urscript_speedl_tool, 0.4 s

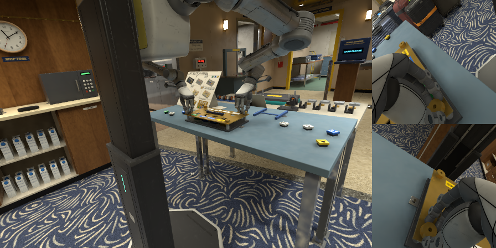R 296 282 946, 1 100 -1, -83 0 -56, 16, tips 16 33 134, 26 67 136, 6 65 135, -11 43 70. L -18 283 1053, 1 100 1, -54 -1 84, 16, tips 16 -34 133, 26 -66 134, 6 -67 134, -11 -46 60. Base. Camera 1196, -3 33 94, 100 9 0

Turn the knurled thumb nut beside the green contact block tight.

speedl(in_tool([-0.001, -0.002, 0.001, 0.01, 0.00, 2.18]), a=5) # right
rq_move(254) # right
set_thumb([0.005, 0.031, -0.015]) # right
set_index([-0.003, -0.014, -0.006]) # right
set_middle([0.000, -0.011, -0.008]) # right
set_ring([0.000, 0.000, -0.006]) # right
speedl(in_tool([-0.002, 0.002, -0.002, -0.02, 0.00, 2.21]), a=5) # left
rq_move(253) # left
set_thumb([-0.002, 0.029, 0.015]) # left
set_index([0.002, -0.013, 0.005]) # left
set_middle([0.002, -0.013, 0.005]) # left
set_ring([0.000, 0.000, 0.000]) # left
set_base([0.000, 0.000, 0.000])
